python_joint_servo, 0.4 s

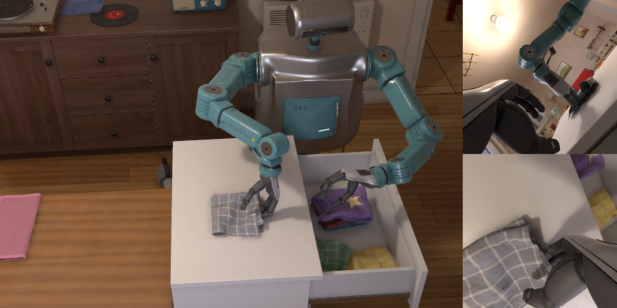R joints 114 27 -102 72 86 -84 -59, 630 -251 250, 33 -70 -64, -2 67 -74, 35, tips 15 22 124, 21 72 125, 4 72 125. L joints 72 24 -52 76 123 -40 -73, 626 -14 283, 33 -70 -64, -2 67 -74, 49, tips 15 -15 125, 21 -79 125, 4 -79 126. Torso joints 241. Base. Camera 1958 -341 1600, -76 2 -65, 4 100 -2
right.servo_j([1.985, 0.471, -1.772, 1.254, 1.505, -1.472, -1.036])
right.gripper.move(0.035)
right.move_thumb(0.015, 0.022, 0.124)
right.move_index(0.021, 0.072, 0.125)
right.move_middle(0.004, 0.072, 0.125)
left.servo_j([1.251, 0.424, -0.907, 1.318, 2.139, -0.705, -1.281])
left.gripper.move(0.049)
left.move_thumb(0.015, -0.015, 0.125)
left.move_index(0.021, -0.079, 0.125)
left.move_middle(0.004, -0.079, 0.126)
torso.move(0.241)
base.move(0.000, 0.000, 0.000)

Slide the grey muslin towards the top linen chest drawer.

right.servo_j([1.987, 0.445, -1.756, 1.233, 1.556, -1.445, -1.012])
right.move_thumb(0.015, 0.022, 0.125)
right.move_index(0.021, 0.073, 0.126)
left.servo_j([1.249, 0.422, -0.907, 1.315, 2.140, -0.706, -1.284])
left.move_middle(0.004, -0.079, 0.125)
